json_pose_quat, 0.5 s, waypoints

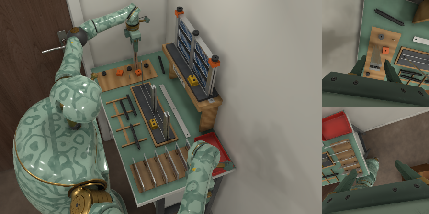R 438 -257 268, 1 0 -100, 0 -100 0, 110. L 453 620 163, -1 1 -100, 4 -100 -1, 52. Base. Camera 176 -625 1259, 20 58 -79, 95 -32 1
{"right": {"position": [0.438, -0.257, 0.268], "rotation": [0.001, -1.000, 0.000, -0.004], "gripper": 0.110}, "left": {"position": [0.453, 0.620, 0.163], "rotation": [0.005, -1.000, -0.022, 0.002], "gripper": 0.052}, "base": [0.000, 0.000, 0.000]}

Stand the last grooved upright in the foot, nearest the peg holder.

{"right": {"position": [0.438, -0.257, 0.267]}, "left": {"position": [0.454, 0.619, 0.159], "rotation": [0.002, -1.000, -0.022, 0.005], "gripper": 0.019}}
